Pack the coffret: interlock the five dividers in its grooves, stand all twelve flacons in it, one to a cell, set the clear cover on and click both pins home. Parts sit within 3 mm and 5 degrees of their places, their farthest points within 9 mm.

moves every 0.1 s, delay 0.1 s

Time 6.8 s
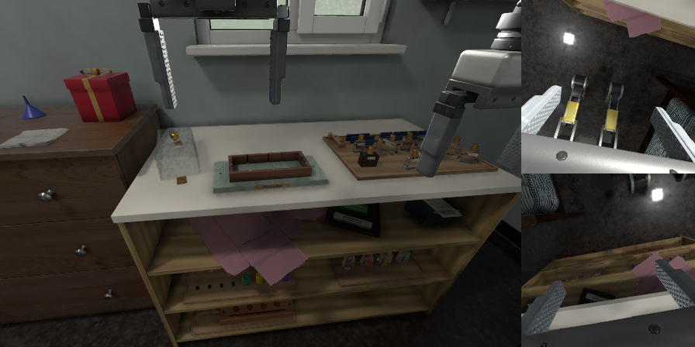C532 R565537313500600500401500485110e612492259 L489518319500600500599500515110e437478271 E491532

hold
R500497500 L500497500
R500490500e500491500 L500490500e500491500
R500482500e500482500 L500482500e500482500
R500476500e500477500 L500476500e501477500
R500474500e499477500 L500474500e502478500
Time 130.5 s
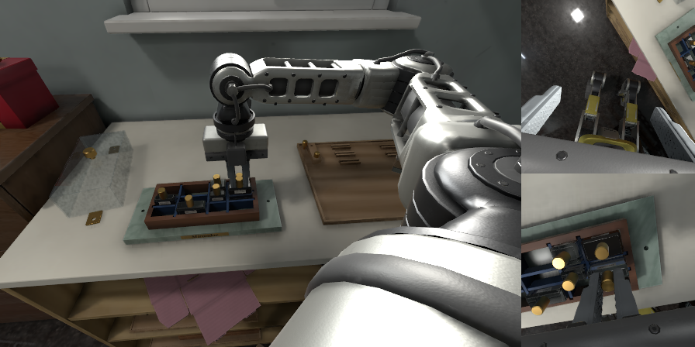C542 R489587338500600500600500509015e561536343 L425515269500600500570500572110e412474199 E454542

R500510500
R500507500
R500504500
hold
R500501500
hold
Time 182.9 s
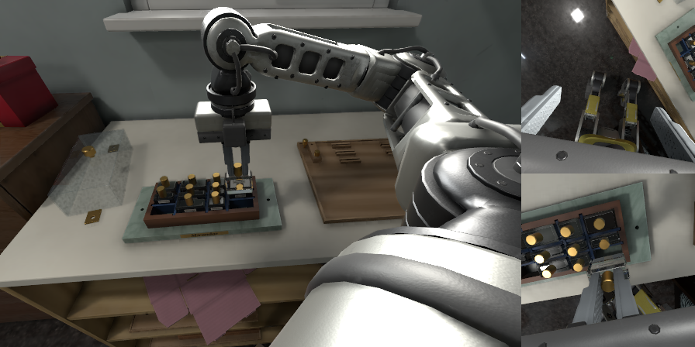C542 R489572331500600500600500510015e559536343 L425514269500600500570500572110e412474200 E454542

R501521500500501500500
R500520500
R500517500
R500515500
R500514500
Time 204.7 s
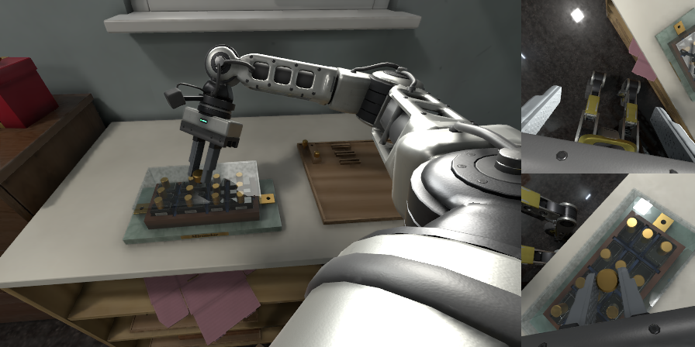C542 R468580336472585456416500554025e554542344 L425515269500600500570500572110e412474199 E454542

R500503500
hold
hold
R500499500500500500500
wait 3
R500499500500500500519
R500500500
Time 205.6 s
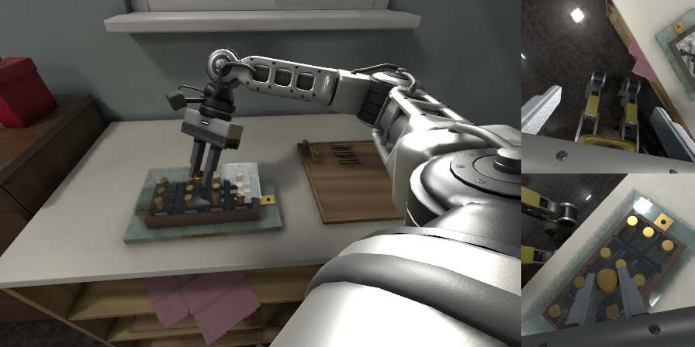C542 R468581336471585455416500554025e554542344 L425515269500600500570500572110e412474199 E454542

hold
hold
hold
R500497500
R500492499
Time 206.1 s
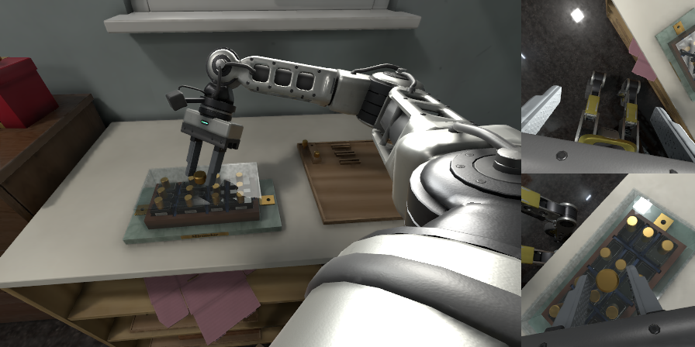C542 R468580336471585455416500554044e554542344 L425515269500600500570500572110e412474199 E454542

R501483500
R504475502500500500490
R514474509501502499500
R528481518503505498500
R540491527506511496500
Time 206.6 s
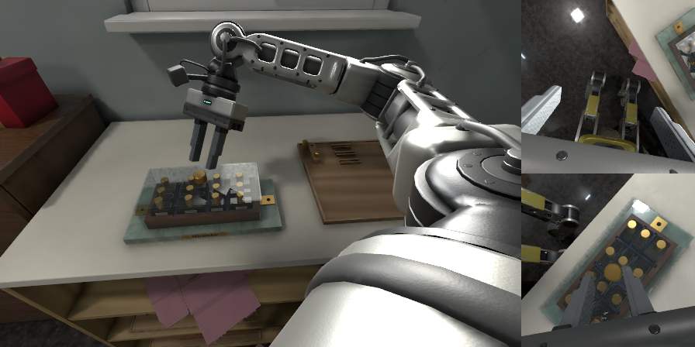C542 R477569342471587459419500558034e558538343 L425515269500600500570500572110e412474199 E454542

R550500533509518493500
R555507537510522490500
R556510538510523489500
R556511537509524488500
R557511536508524487500
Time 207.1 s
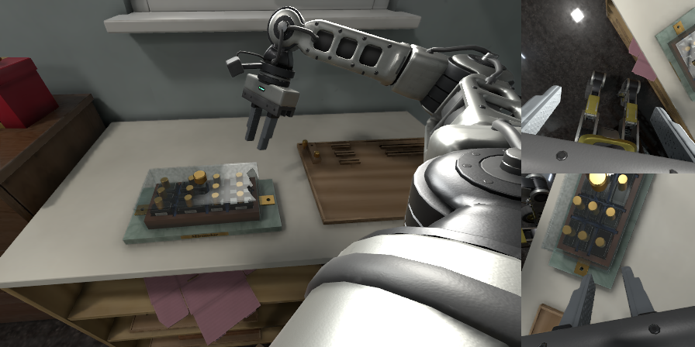C542 R503573359476596484446500584034e579533334 L425515269500600500570500572110e412474199 E454542

R558512536507524486500
R558513536506523485500
R555515533504521486500
R549518529503518488500
R539521522502512492500
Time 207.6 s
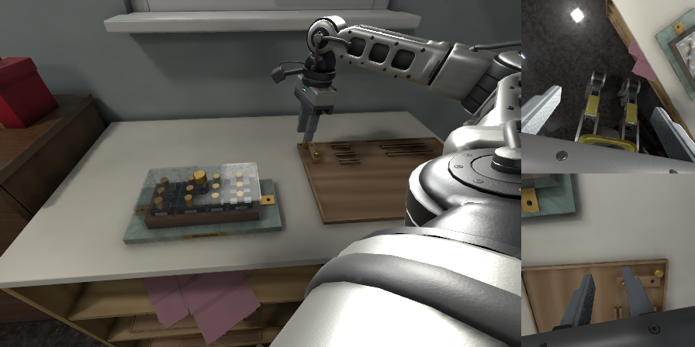C542 R533580377497600499483501599034e586530328 L425515269500600500570500572110e412474199 E454542

R527522516501505496500
R515519510
R507514504
R502508501
hold
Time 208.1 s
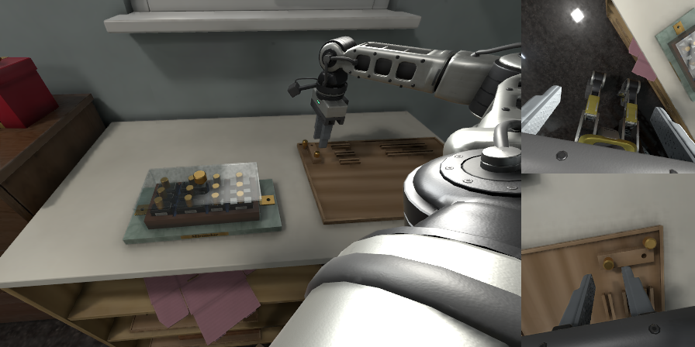C542 R541589381500600500487500599034e587530327 L425515269500600500570500572110e412474199 E454542

R499501500
hold
R500500500500500500497
R500503500500500500497
R499508500
R499514500
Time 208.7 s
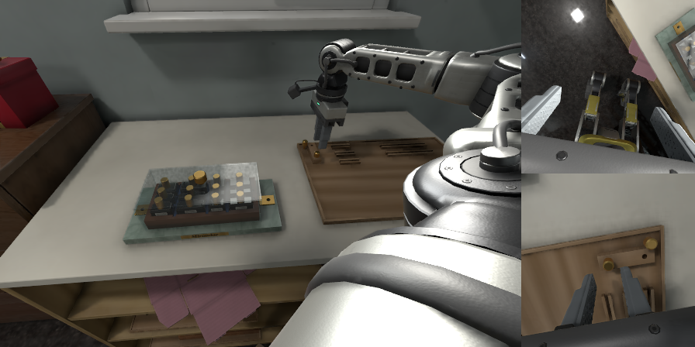C542 R541590381500600500487500599031e587530327 L425515269500600500570500572110e412474199 E454542

R499519501
R499519501
R499514500
R500507499
R500503500
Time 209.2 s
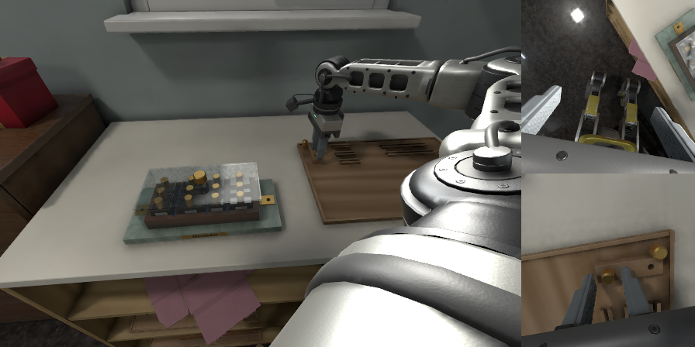C542 R540599381500600500487500599031e586531328 L425515269500600500570500572110e412474199 E454542

hold
R500501500
R500500500500500500469
hold
hold
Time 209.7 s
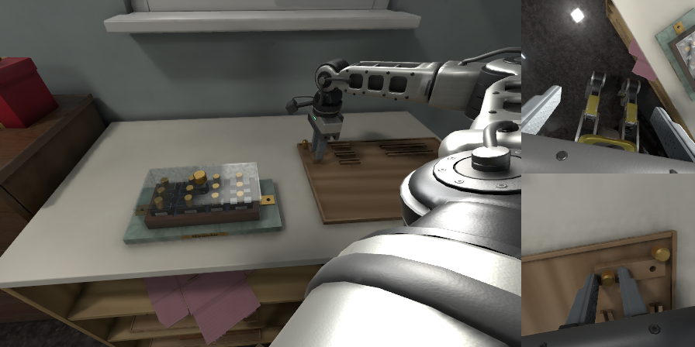C542 R540599382500600500487500599014e586531328 L425515269500600500570500572110e412474199 E454542

hold
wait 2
R500494500
R499487499
R497476498
R491467496
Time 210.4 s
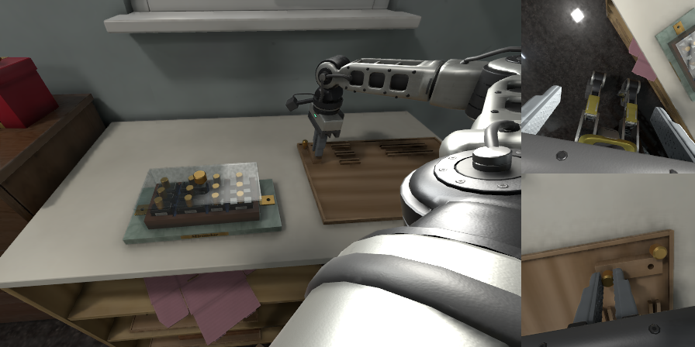C542 R540593381500600500487500599014e587531327 L425515269500600500570500572110e412474199 E454542

R478465490
R464468483
R452475479
R446481476500501500500e476506518 Le500500499
R444487474
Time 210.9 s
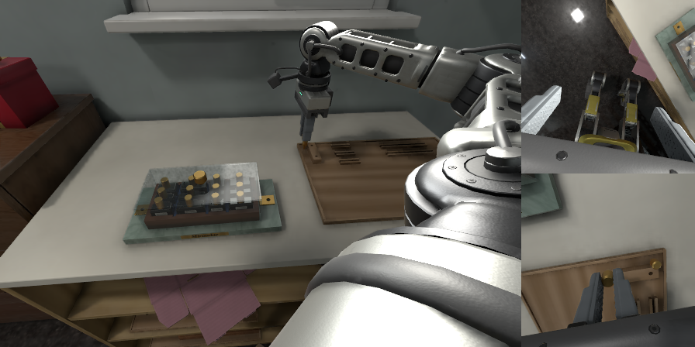C542 R520578372501600500488500599014e579533333 L425515269500600500570500572110e412474199 E454542

R443489474
R443491474
R443491474
R443491474500501501500
R443491474e449499514
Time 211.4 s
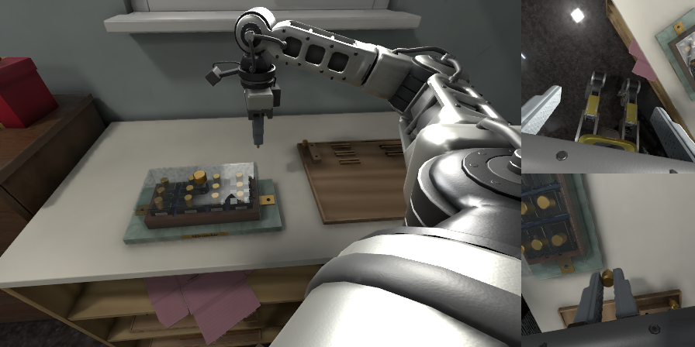C542 R492573360501600500488500599014e557536344 L425515269500600500570500572110e412474199 E454542

R443491474e449495510
R443490474e447488507
R443491474e446483503
R443491475e445484497
R443492474499501501500e445488493
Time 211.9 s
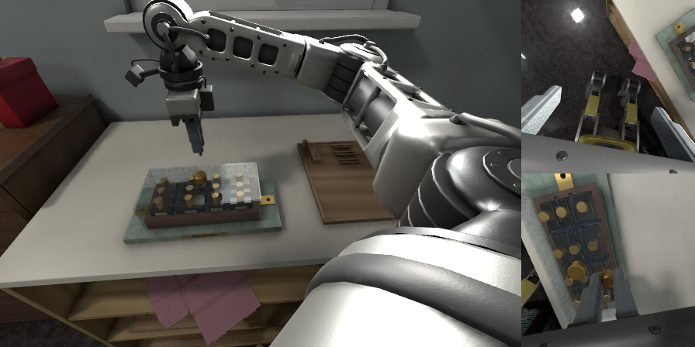C542 R462569346500600500489500599014e529530346 L425515269500600500570500572110e412474199 E454542

R445496475
R451502478
R460510481
R473519487
R484527493
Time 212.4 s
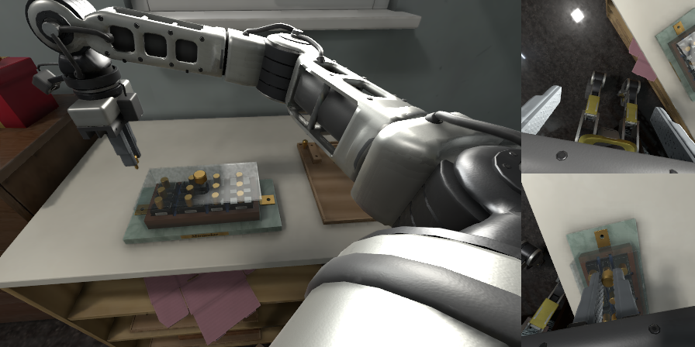C542 R436569334500600500490500600014e506529340 L425515269500600500570500572110e412474199 E454542

R493537498
R498543499
R501539500
R501532501
R500521501
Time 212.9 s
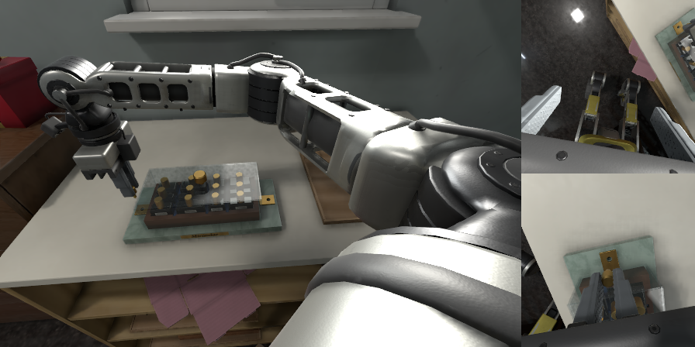C542 R433589333500600500490500600014e505539340 L425515269500600500570500572110e412474199 E454542

R500513500
R500506499
hold
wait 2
R500500501
R499502501
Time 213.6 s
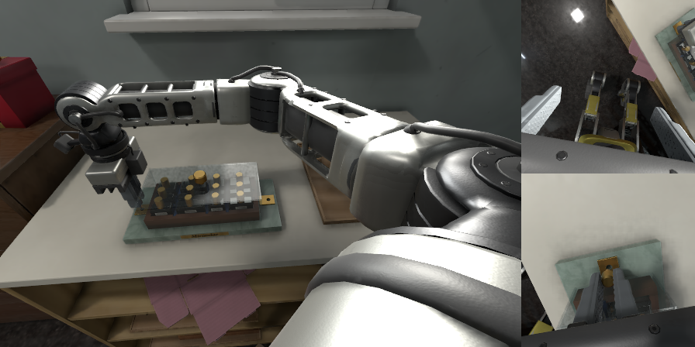C542 R433594333500600500490500600014e506540340 L425515269500600500570500572110e412474199 E454542

R499505500
R499506500
R500506500
R500505500
R500506500
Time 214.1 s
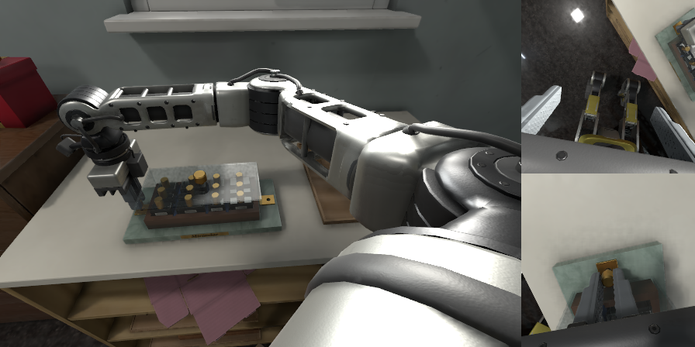C542 R433596333500600500490500600014e505541339 L425515269500600500570500572110e412474199 E454542

R500507500
R500509500
R500510500
R499499500
hold
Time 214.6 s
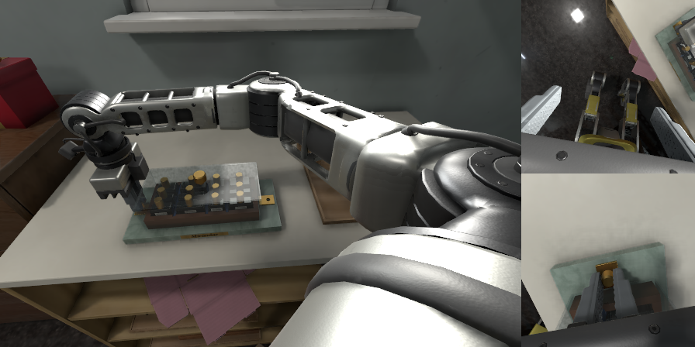C542 R433598334500600500490500600014e505542339 L425515269500600500570500572110e412474199 E454542

hold
hold
hold
hold
R500500500500500500500
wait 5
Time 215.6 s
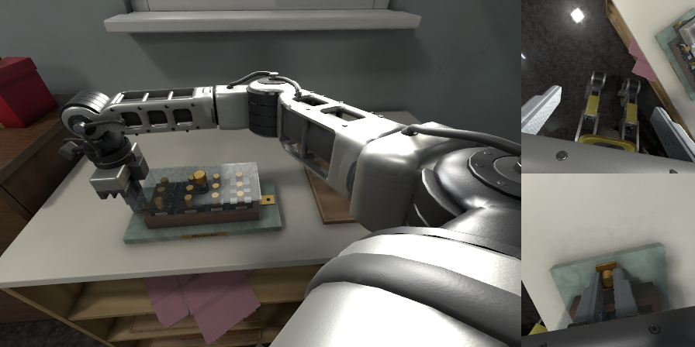C542 R433598334500600499490501600014e505542339 L425515269500600500570500572110e412474199 E454542

hold
hold
R500500500500500500510
R500500500500500500509
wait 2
R500500500
R500495500
R500490500
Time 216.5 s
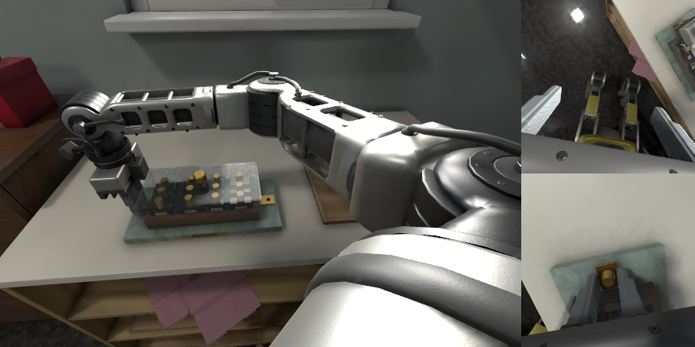C542 R433597334500600499490501600023e505542339 L425515269500600500570500572110e412474199 E454542

R500489500
R500491500
hold
hold
R501500500500500500477
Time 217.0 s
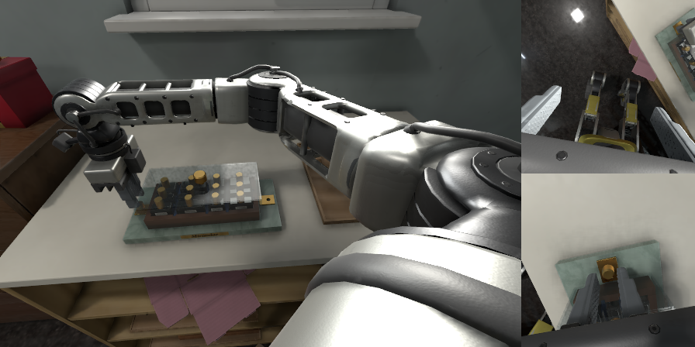C542 R433593334500600500490501600023e505540339 L425515269500600500570500572110e412474199 E454542

hold
hold
hold
hold
R500503499
R500506499
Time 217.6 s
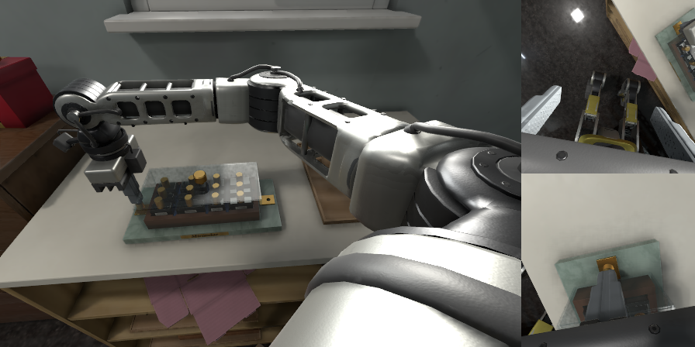C542 R433594333500600500490501600000e505540339 L425515269500600500570500572110e412474199 E454542

R500508500
R500509501
R500509500
R500513500
R500516500
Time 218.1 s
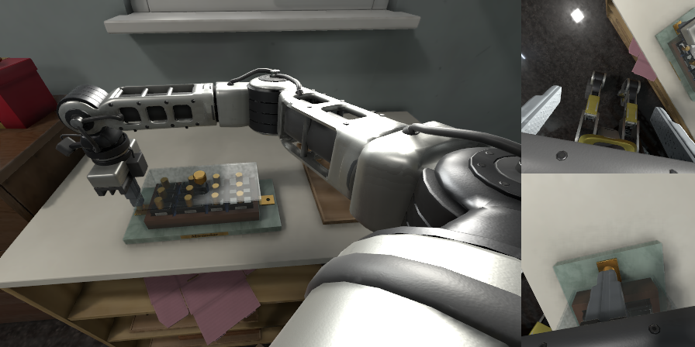C542 R433596334500600500490500600000e505541340 L425515269500600500570500572110e411474200 E454542

R500518500
R500518500
hold
hold
R501520501
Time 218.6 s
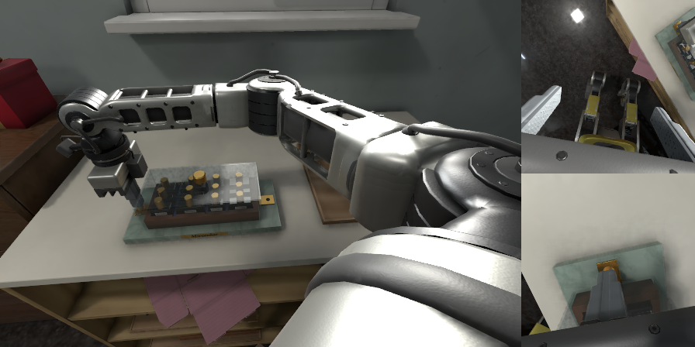C542 R433596334500600500490500600000e504542340 L425515269500600500570500572110e411474200 E454542

R500522500
R500523500
R500524500
R500525500
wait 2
R500518500
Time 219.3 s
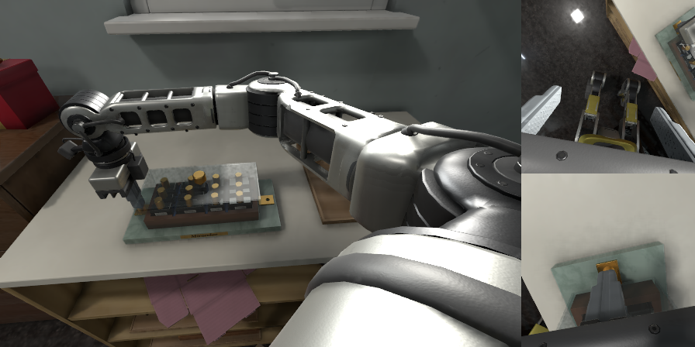C542 R433597334500600500490500600000e504542340 L425515269500600500570500572110e411474200 E454542

R500510500
R500494500
R500477501
R504464503
R511466506500500501534
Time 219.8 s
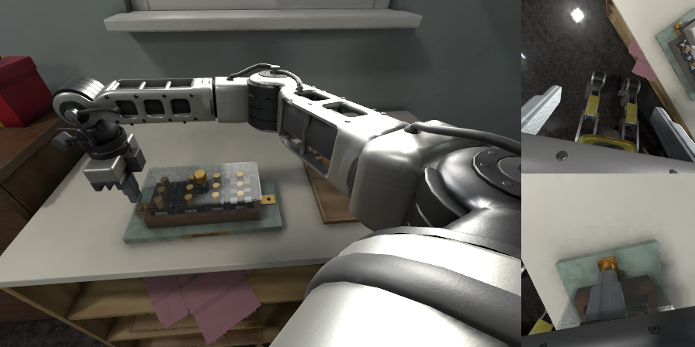C542 R435587334500600500490500600000e506538340 L425514269500600500570500572110e412474199 E454542

R525476516
R539485525
R556492533501500497500
R567494539
R566497538 L503499500
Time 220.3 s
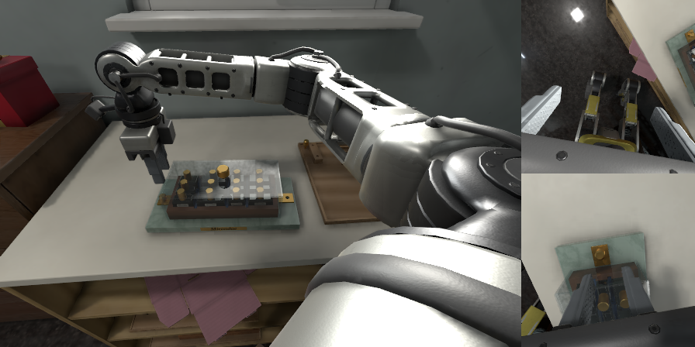C542 R457584348498600500491499600034e527536346 L425515269500600500570500572110e412474199 E454542

R564499536
R564501536500498497500
R568504537 L502500499
R569507538
R572510538
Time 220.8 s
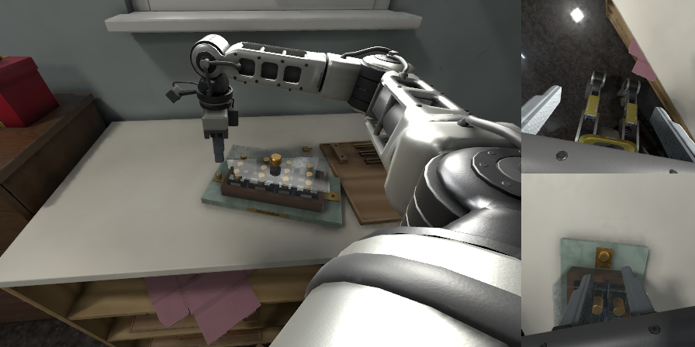C542 R484584366494600500490499599034e554536345 L425515269500600500570500572110e412474200 E454542

R574513539
R577516539500498493500
R579519540 L503499502
R581522540
R580526538
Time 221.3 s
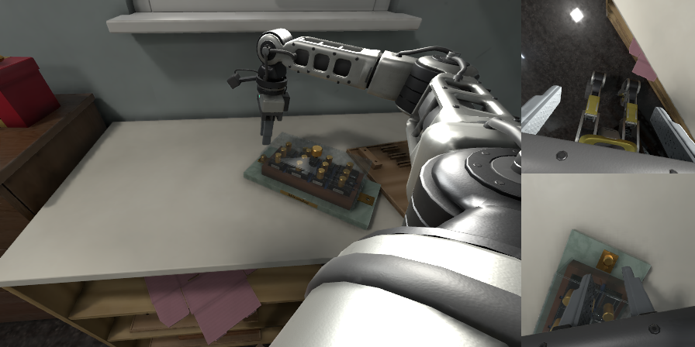C542 R509584383492600499490500599034e571535340 L425515269500600500570499572110e413474200 E454542

R577531535
R501503501500500500500
R491503494499500500500 B500500500
R488504493
R502504502 L496500497
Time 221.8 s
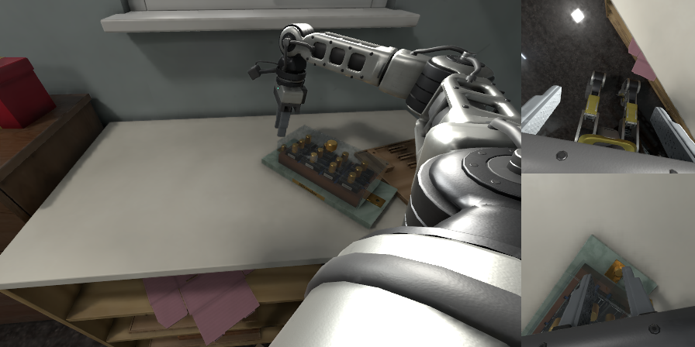C542 R515583387490599498491501600034e572534338 L425515269500600500570500572110e412474200 E454542

R499505500
hold
R498504500501499500500
R498504500 L500500501
hold
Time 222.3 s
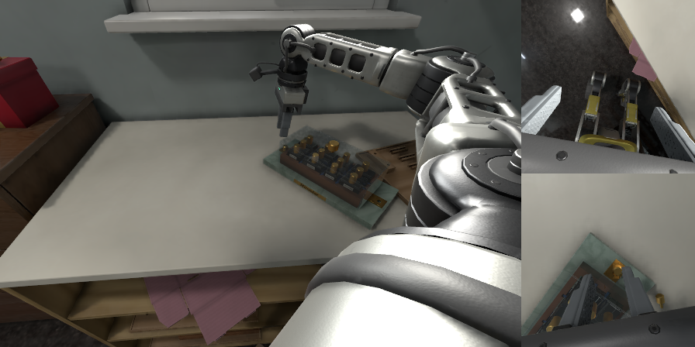C542 R515583387491600498489501599034e571534338 L425514269500600500570500572110e412474199 E454542

R498505500
R499505500 L501501501
hold
L500500501
hold
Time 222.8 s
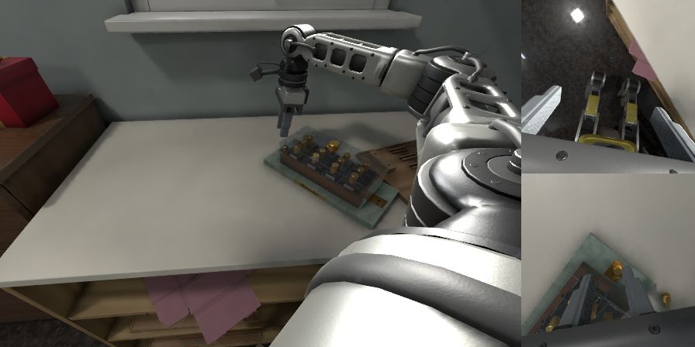C542 R515583387490600498489501599034e572534338 L425514269500600500570500572110e412474200 E454542

hold
R499498500
R499491500
R499480500
R501473500500500500540 L500500500
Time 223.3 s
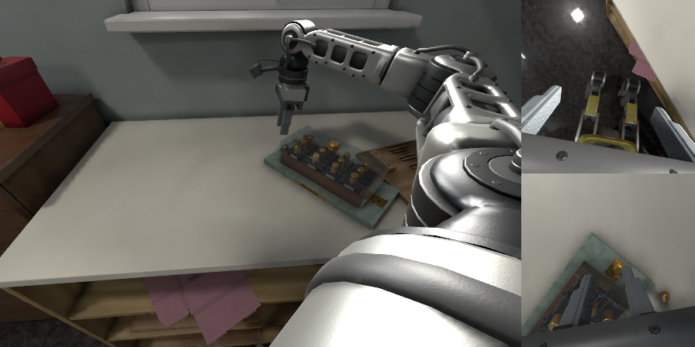C542 R515577387490600498489500599034e571534338 L425514269500600500570500572110e412474199 E454542

R509476502500497501540
R519483505500492503537
R531492506499483506500
R539499507498475508500
R543503508496471509500
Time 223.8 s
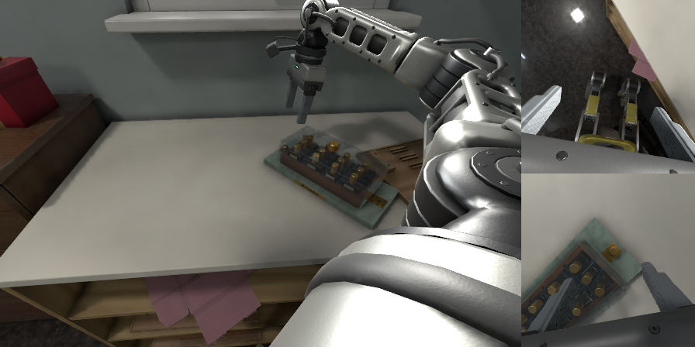C542 R529572390482598492462500592080e577532335 L425515269500600500570500572110e412474200 E454542

R543505508495471509500
R540508507495472509500
R536512506495476507500
R524521504497485504500
R513530502
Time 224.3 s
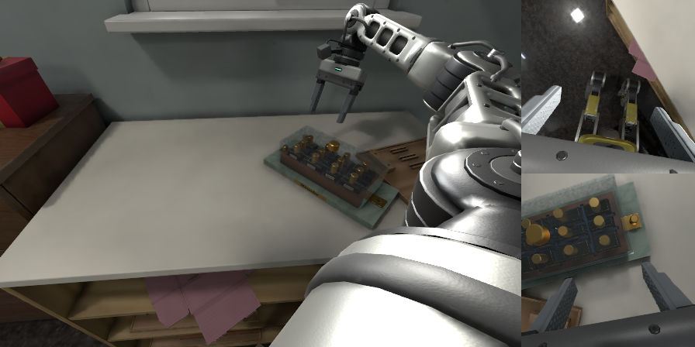C542 R546579393475594476429499571080e576533336 L425515269500600500570500572110e412474199 E454542

R505536501
R502537501
R500535501
R500531500
R500523500
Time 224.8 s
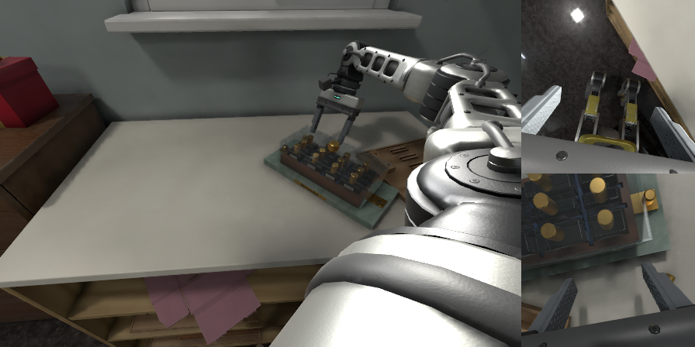C542 R547596393476594476429500571080e575537336 L425515269500600500570500572110e412474199 E454542

R500514501
R500506500
hold
hold
hold
R500506500
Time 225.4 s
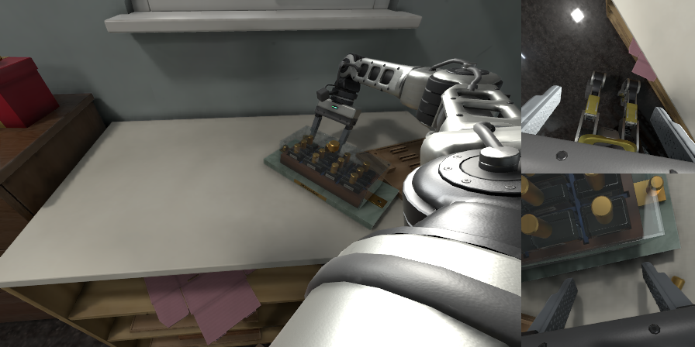C542 R547599393476594477429500571080e575538336 L425515269500600500570500572110e412474199 E454542

R500511500
R499512498
R497510497
R495506495
R492502494500498500500
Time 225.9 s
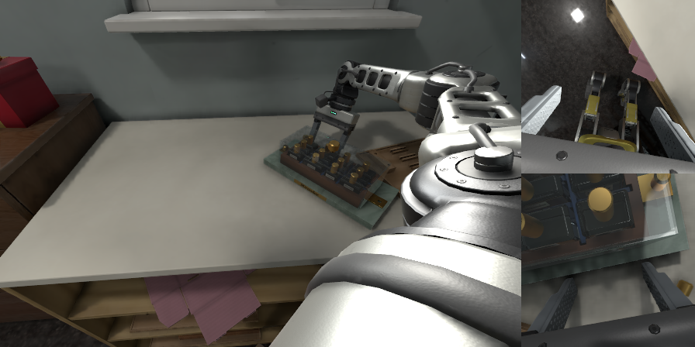C542 R547604392476594476429500571080e575539335 L425515269500600500570500572110e412474199 E454542

R490500493499496500500
R485499491499495501500
R480499488499493502500
R477499485498491502500
R474500483497490502500
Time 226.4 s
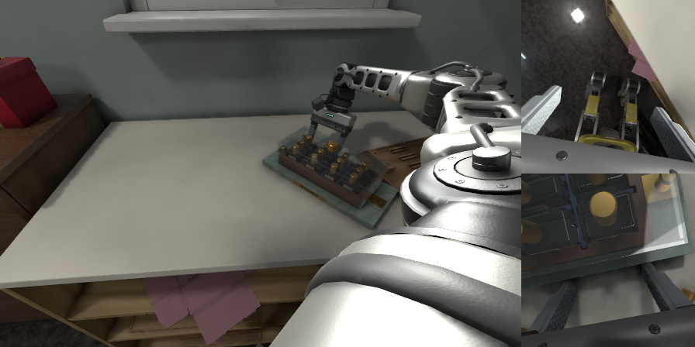C542 R544604390479595477426500568080e576538335 L425514269500600500570500572110e411474199 E454542

R473500482497490502500
R472500480497490503500e498497502
R472499478497490503500
R474499478497491502500
R476500477497492502500
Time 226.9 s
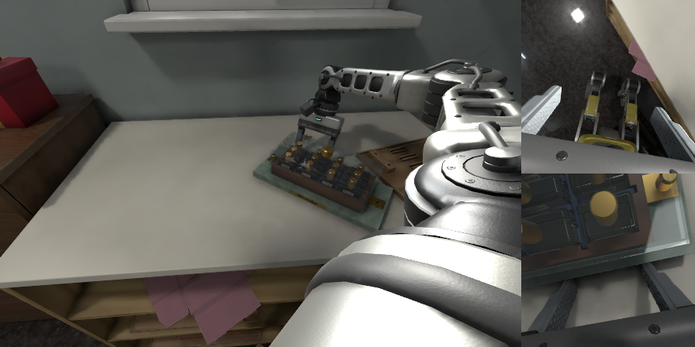C542 R535604384483595474416500555080e576537335 L425515269500600500570500572110e412474199 E454542

R475500475497491502500
R476500474497492502500
R476500473496492502500
R478500473496493501500
R480500473496494501500
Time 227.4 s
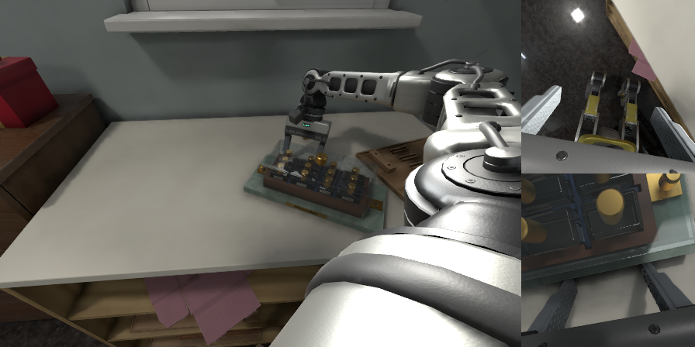C542 R526604375489595472408500538080e576537335 L425515269500600500570500572110e412474199 E454542

R480500472496493502500
R481500471496493501500
R482501470496493501500
R483501470496494501500
R485501470495494501500
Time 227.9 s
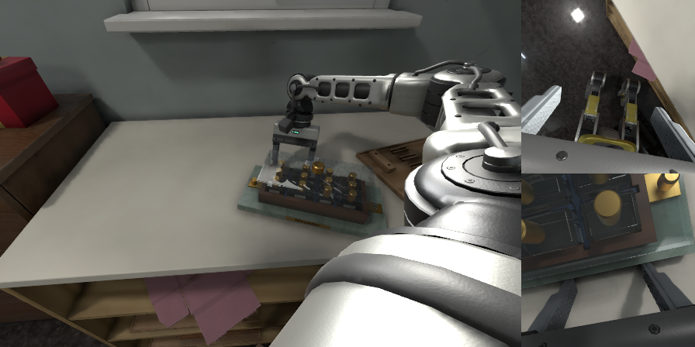C542 R518604366493595471403500523080e576537335 L425515269500600500570500572110e412474199 E454542

R488500474495496500500
R490501478496497500500
R494501484
hold
hold
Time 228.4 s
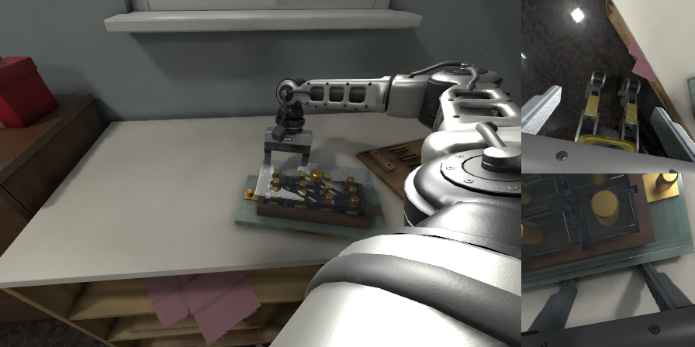C542 R516604361495595471401500516080e575537335 L425515269500600500570500572110e412474199 E454542

hold
R498501493
R499500499
R500496505
R501490509
R501476507
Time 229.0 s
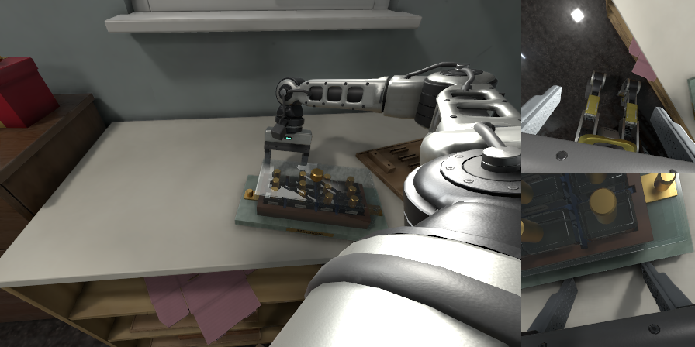C542 R516603363495594468402500517080e574538337 L425515269500600500570500572110e412474200 E454542

R500461503
R500450501
R501447500
R503453498
R507462495500502500500
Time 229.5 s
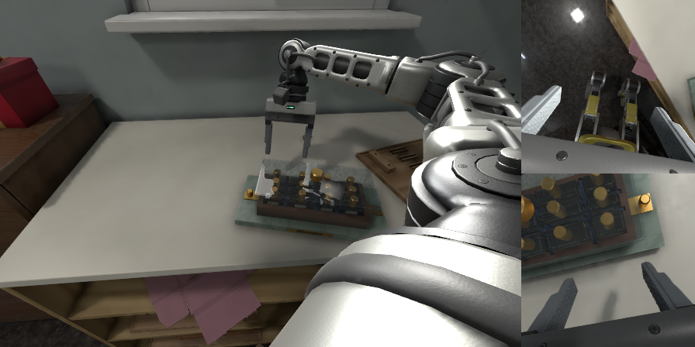C542 R516578364494594467402500518080e575534336 L425515269500600500570500572110e412474199 E454542

R516474490501509500500
R526483484503517499500
R533491481505525498500
R535497480506530497500
R536500480506532496500e539492457
